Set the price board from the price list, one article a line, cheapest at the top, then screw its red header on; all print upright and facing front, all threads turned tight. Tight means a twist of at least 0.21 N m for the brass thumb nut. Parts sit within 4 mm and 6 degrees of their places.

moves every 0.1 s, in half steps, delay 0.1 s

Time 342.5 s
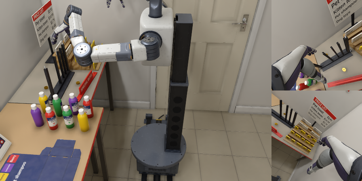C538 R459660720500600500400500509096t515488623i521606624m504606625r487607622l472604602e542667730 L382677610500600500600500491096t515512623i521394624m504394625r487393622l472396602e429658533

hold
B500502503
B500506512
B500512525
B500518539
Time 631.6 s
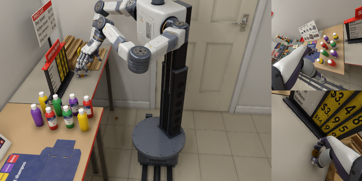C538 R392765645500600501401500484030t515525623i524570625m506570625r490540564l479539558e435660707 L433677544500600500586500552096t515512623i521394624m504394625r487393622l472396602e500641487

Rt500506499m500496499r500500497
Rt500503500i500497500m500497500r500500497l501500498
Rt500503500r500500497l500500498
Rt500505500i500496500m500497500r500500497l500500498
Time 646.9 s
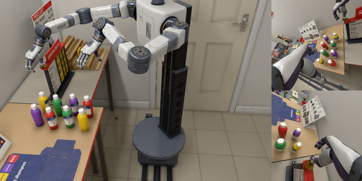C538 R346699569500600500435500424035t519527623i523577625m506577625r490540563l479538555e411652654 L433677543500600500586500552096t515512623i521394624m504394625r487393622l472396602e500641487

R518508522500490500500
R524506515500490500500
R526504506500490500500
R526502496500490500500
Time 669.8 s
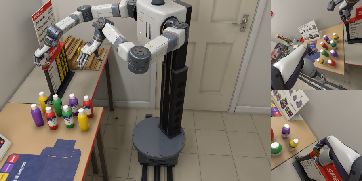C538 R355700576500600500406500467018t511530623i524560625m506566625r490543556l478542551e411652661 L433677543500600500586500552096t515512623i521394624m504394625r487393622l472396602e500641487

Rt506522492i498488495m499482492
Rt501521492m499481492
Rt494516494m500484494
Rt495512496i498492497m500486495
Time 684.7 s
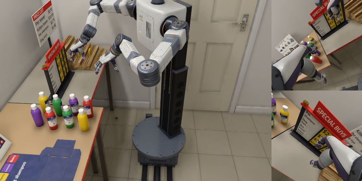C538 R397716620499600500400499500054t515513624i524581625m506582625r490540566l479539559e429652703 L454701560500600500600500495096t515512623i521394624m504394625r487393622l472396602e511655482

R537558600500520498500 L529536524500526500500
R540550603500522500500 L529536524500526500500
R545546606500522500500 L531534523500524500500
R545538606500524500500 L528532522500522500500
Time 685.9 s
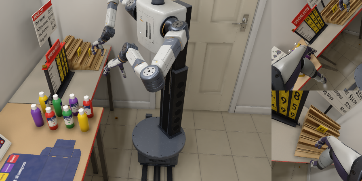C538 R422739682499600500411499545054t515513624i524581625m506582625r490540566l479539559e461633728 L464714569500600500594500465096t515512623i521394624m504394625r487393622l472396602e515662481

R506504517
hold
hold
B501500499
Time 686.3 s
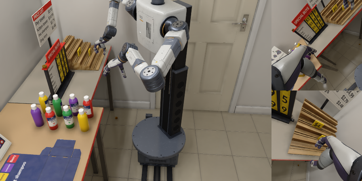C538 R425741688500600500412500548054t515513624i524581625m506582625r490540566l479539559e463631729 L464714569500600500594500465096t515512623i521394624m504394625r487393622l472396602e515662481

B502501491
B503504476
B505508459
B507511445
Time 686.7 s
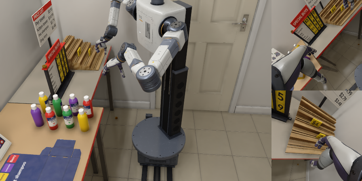C538 R428741691500600500415500552054t515513624i524581625m506582625r490540566l479539559e467631730 L462714571500600500592500461096t515512623i521394624m504394625r487393622l472396602e511662481

B508512436
B508513432
B507513433
B506512438
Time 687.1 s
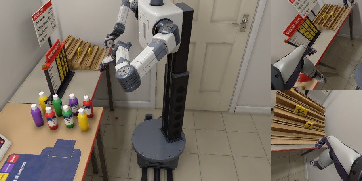C538 R445741705500600500426500568054t515513624i524581625m506582625r490540566l479539559e489631735 L455714580500600500583500444096t515512623i521394624m504394625r487393622l472396602e487662482

B504511449
B502508463
B501504480
hold
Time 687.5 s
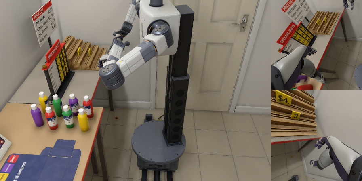C538 R460740712500600500436500577054t515513624i524581625m506582625r490540566l479539559e510631736 L453714587499600500574500433096t515512623i521394624m504394625r487393622l472396602e468662487

hold
hold
hold
hold
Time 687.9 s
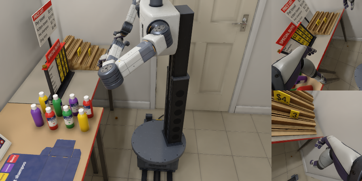C538 R460741713500600500437500577054t515513624i524581625m506582625r490540566l479539559e511631736 L452714588500600500574500433096t515512623i521394624m504394625r487393622l472396602e467662487

R500502500 L500502500
R500506500 L500506500
R500514500e500512500 L500512500e500512500
R500520500e502522500 L500520500e500522500
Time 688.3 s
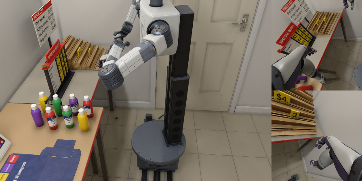C538 R460741712500600500437500577054t515513624i524581625m506582625r490540566l479539559e511631736 L453715588499600500574500433096t515512623i521394624m504394625r487393622l472396602e467662487

R500528500e504530499 L500528500e498530500
R500532500e504532499 L500532500e500534500
R500540500e502540500 L500540500e500540500
R500546500e500546500 L500546500e500546500
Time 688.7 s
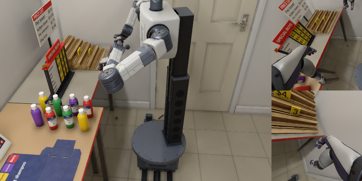C538 R460747712500600500437500577054t515513624i524581625m506582625r490540566l479539559e511637736 L453721587500600500574500433096t515512623i521394624m504394625r487393622l472396602e467668487

R500554500e496552501 L500554500e502552500
R500556500e492552500 L500556500e502552500
R500554500e494552500 L500556500e502552500
R500548500e498548500 L500550500e500548500
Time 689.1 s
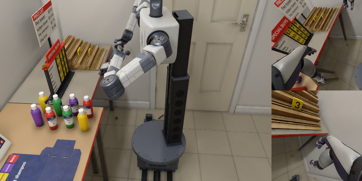C538 R460758712500600500437500577054t515513624i524581625m506582625r490540566l479539559e510647737 L453731587499600500574500433096t515512623i521394624m504394625r487393622l472396602e467678487

R500548500e500548500 L500548500e500548500
R500546500e500546500 L500546500e500546500
R500548500e500546500 L500546500e500548500
R500546500e502546500 L500546500e500548500
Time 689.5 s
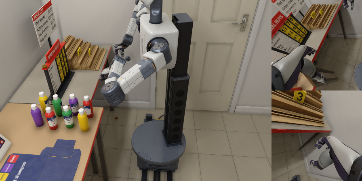C538 R460768712500600500437500577054t515513624i524581625m506582625r490540566l479539559e510656737 L453741587499600500574500433096t515512623i521394624m504394625r487393622l472396602e468687487

R500548500e502548500 L500548500e500548500
R500548500e500548500 L500548500e500548500
R500548500e498548500 L500548500e500548500
R500546500e500546500 L500546500e500546500
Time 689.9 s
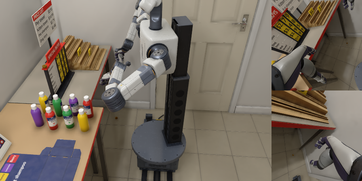C538 R460777712500600500437500577054t515513624i524581625m506582625r490540566l479539559e510666737 L453751587499600500574500433096t515512623i521394624m504394625r487393622l472396602e468697487

R500544500e502546500 L500544500e500546500
R500546500e500546500 L500546500e500546500
R500546500e500546500 L500546500e500546500
R500546500e502546500 L500546500e500544500
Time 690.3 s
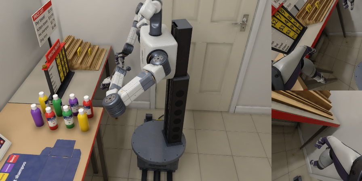C538 R460786712500600500437500577054t515513624i524581625m506582625r490540566l479539559e510675737 L453760587499600500574500433096t515512623i521394624m504394625r487393622l472396602e468706487

R500544500e502544500 L498544500e500544500
R500544500e500544500 L500544500e500544500
R500542500e500542500 L500542500e500544500
R500546500e498544500 L500546500e500546500
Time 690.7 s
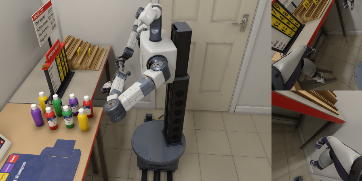C538 R460795712500600500437500577054t515513624i524581625m506582625r490540566l479539559e510684737 L453769587499600500574500433096t515512623i521394624m504394625r487393622l472396602e468715487

R500546500e500546500 L500546500e500546500
R500548500e500548500 L500548500e500548500
R500544500e502544500 L500544500e500544500
R500546500e500546500 L500546500e500546500
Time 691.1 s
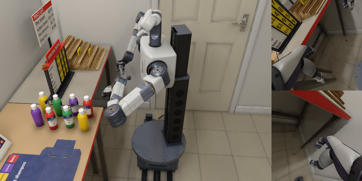C538 R460804712500600500437500577054t515513624i524581625m506582625r490540566l479539559e510693737 L453778587500600500574500433096t515512623i521394624m504394625r487393622l472396602e468724487

R500546500e500546500 L500548500e500546500
R500544500e502546500 L500544500e500546500
R500544500e502544500 L500544500e500544500
R500544500e500544500 L500542500e500544500
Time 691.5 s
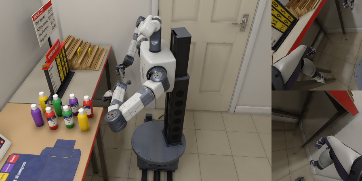C538 R460813712500600500437500577054t515513624i524581625m506582625r490540566l479539559e510702737 L453787588500600500574500433096t515512623i521394624m504394625r487393622l472396602e468733487

R500544500e500544500 L500544500e500544500
R500546500e500544500 L500546500e500546500
R500546500e500546500 L500546500e500546500
R500546500e500544500 L500544500e500544500
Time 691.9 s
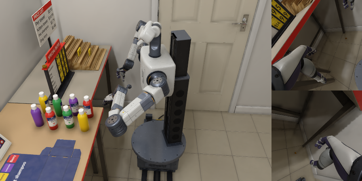C538 R460822712500600500437500577054t515513624i524581625m506582625r490540566l479539559e510711737 L453796587500600500574500433096t515512623i521394624m504394625r487393622l472396602e468742487

R500544500e500544500 L500544500e500544500
R500544500e500544500 L500544500e500544500
R500546500e500546500 L500546500e500546500
R500544500e502544500 L500544500e500544500
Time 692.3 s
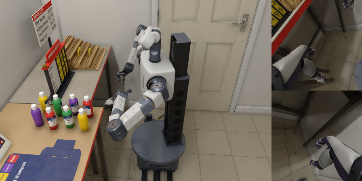C538 R460831712500600500437500577054t515513624i524581625m506582625r490540566l479539559e510720737 L453805587499600500574500433096t515512623i521394624m504394625r487393622l472396602e468751487

R500540500e504540499 L500540500e498542500
R500532500e510536500 L500534500e496538501
R500524500e508528500 L500526500e497528503
R500518500e504520501 L500518500e500520498
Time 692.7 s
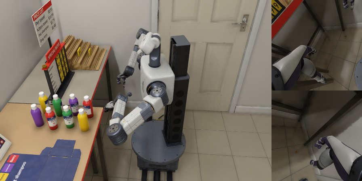C538 R460839712500600500437500577054t515513624i524581625m506582625r490540566l479539559e510728736 L453812588500600500574500433096t515512623i521394624m504394625r487393622l472396602e467759487

R500512500e500514500 L500510500
Re498506500
hold
hold
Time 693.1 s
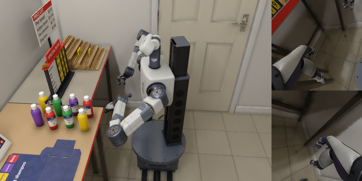C538 R460840713500600500437500577054t515513624i524581625m506582625r490540566l479539559e511731736 L453814588499600500574500433096t515512623i521394624m504394625r487393622l472396602e467762487

hold
R500504500 L500504500
R500510500e500510500 L500510500e500510500
R500520500e500520500 L500520500e500518500
R500528500e502528500 L500528500e500528500
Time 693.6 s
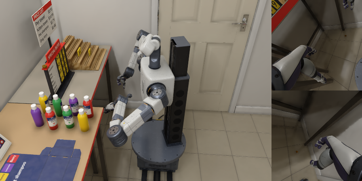C538 R460842712500600500437500577054t515513624i524581625m506582625r490540566l479539559e511732736 L453815587499600500574500433096t515512623i521394624m504394625r487393622l472396602e467763487

R500536500e500536500 L500536500e500536500
R500544500e498542500 L500544500e500544500
R500552500e496548501 L500552500e500550500
R500558500e494554500 L500558500e502554500
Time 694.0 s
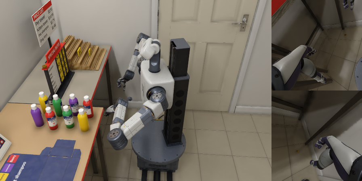C538 R460850712500600500437500577054t515513624i524581625m506582625r490540566l479539559e511739736 L453823587499600500574500433096t515512623i521394624m504394625r487393622l472396602e467770487

R500556500e496552501 L500556500e502554500
R500550500e498550500 L500552500e502550500
R500544500e500544500 L500544500e500544500
R500544500e500544500 L500544500e500544500
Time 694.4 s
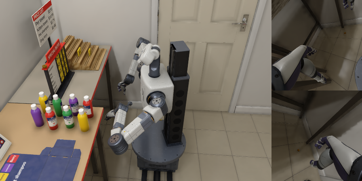C538 R460860712500600500437500577054t515513624i524581625m506582625r490540566l479539559e510749737 L453834587499600500574500433096t515512623i521394624m504394625r487393622l472396602e468780487

R500544500e500544500 L500544500e500544500
R500544500e502544500 L500544500e500544500
R500544500e500544500 L500544500e500546500
R500544500e502544500 L500542500e500544500
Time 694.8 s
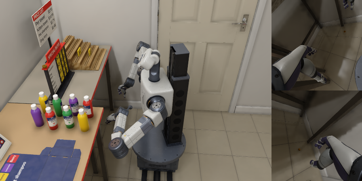C538 R460869712500600500437500577054t515513624i524581625m506582625r490540566l479539559e510758737 L453843587500600500574500433096t515512623i521394624m504394625r487393622l472396602e468789487

R500546500e500546500 L500546500e500546500
R500546500e500544500 L500546500e500546500
R500548500e500546500 L500548500e500548500
R500548500e500548500 L500548500e500548500
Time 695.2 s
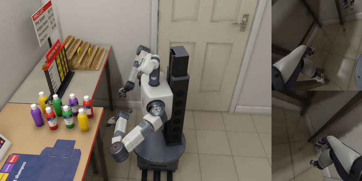C538 R460878712500600500437500577054t515513624i524581625m506582625r490540566l479539559e510767737 L453852587500600500574500433096t515512623i521394624m504394625r487393622l472396602e468798487

R500546500e502548500 L500546500e500546500
R500546500e500546500 L500548500e500546500
R500544500e500544500 L500544500e500544500
R500546500e498544500 L500546500e500546500
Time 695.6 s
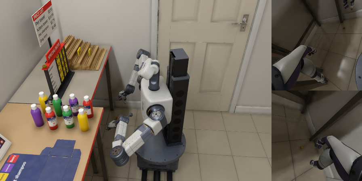C538 R460888712500600500437500577054t515513624i524581625m506582625r490540566l479539559e510776737 L453861587499600500574500433096t515512623i521394624m504394625r487393622l472396602e468807487

R500546500e500546500 L500546500e500546500
R500546500e500546500 L500546500e500546500
R500546500e502546500 L500544500e500546500
R500548500e500546500 L500546500e500548500
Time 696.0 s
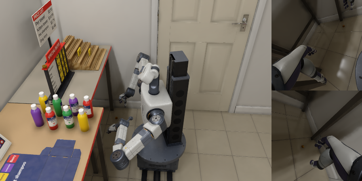C538 R460897712500600500437500577054t515513624i524581625m506582625r490540566l479539559e510786737 L453870587499600500574500433096t515512623i521394624m504394625r487393622l472396602e468816487

R500548500e502548500 L500548500e500548500
R500548500e500548500 L500550500e500548500
R500546500e500546500 L500548500e500546500
R500546500e500546500 L500546500e500546500
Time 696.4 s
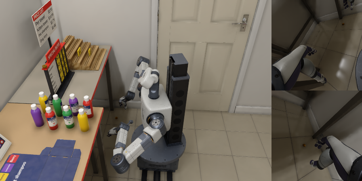C538 R460906712500600500437500577054t515513624i524581625m506582625r490540566l479539559e510795737 L453880587499600500574500433096t515512623i521394624m504394625r487393622l472396602e468826487

R500546500e502546500 L500544500e500546500
R500540500e506542500 L500540500e498544500
R500532500e510536500 L500534500e498538500
R500524500e508528500 L500524500e498528500
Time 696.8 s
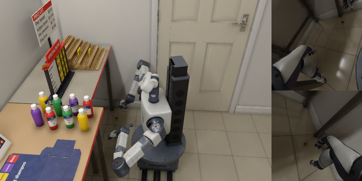C538 R460915712500600500437500577054t515513624i524581625m506582625r490540566l479539559e510804736 L453888587499600500574500433096t515512623i521394624m504394625r487393622l472396602e467835487

R500516500e502518500 L500514500
hold
hold
L500502500
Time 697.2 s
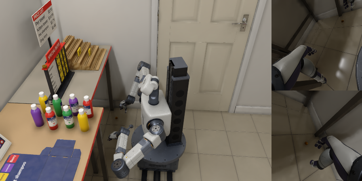C538 R460917712500600500437500577054t515513624i524581625m506582625r490540566l479539559e511808736 L453891588499600500574500433096t515512623i521394624m504394625r487393622l472396602e467839487

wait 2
Ri499501500
Ri497508500
Ri498511499
Ri499511499
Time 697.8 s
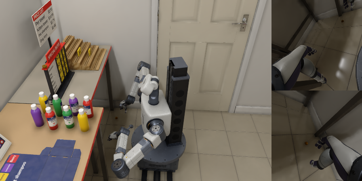C538 R460917712500600500437500577056t515512624i522586625m506582625r490540566l479539559e511808736 L453891587499600500574500433096t515512623i521394624m504394625r487393622l472396602e467839487

Ri500511498
Ri501511498
Ri501511498
Ri501511497
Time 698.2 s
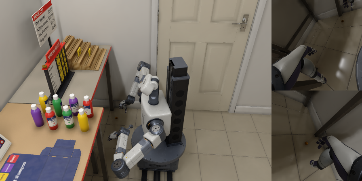C538 R460917712500600500437500577064t515512624i522601623m506582625r490540566l479539559e511808736 L453891588499600500574500433096t515512623i521394624m504394625r487393622l472396602e467839487

Ri500511496
Ri500509496
Ri500506498
hold
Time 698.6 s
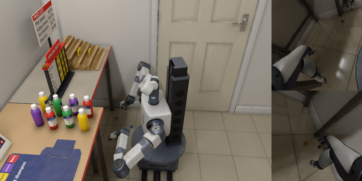C538 R460917712500600500437500577070t515512624i522613619m506582625r490540566l479539559e511808736 L453891588499600500574500433096t515512623i521394624m504394625r487393622l472396602e467839487

Ri500502500
Ri500503499
R495514503500502500500
R487538505498506499500i501503498
R475564508495510495500i501503499
R468584510493514496500
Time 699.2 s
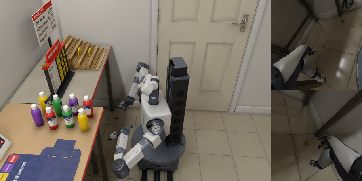C538 R458922713501600499439501579073t515512624i523619617m506582625r490540566l479539559e509810737 L453891587499600500574500433096t515512623i521394624m504394625r487393622l472396602e467839487

R464596513493514496500i500501500
R462602514492516494500i500503499
R466590513493514496500
R469574510495512497500i500503498
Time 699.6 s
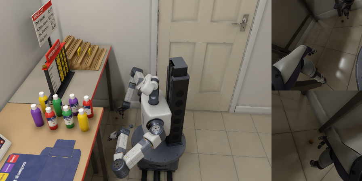C538 R451941715504600493447508584075t515512624i524623616m506582625r490540566l479539559e495822735 L453891587499600500574500433096t515512623i521394624m504394625r487393622l472396602e467839487

R481546507497508497500
R490522502i500503498
hold
hold
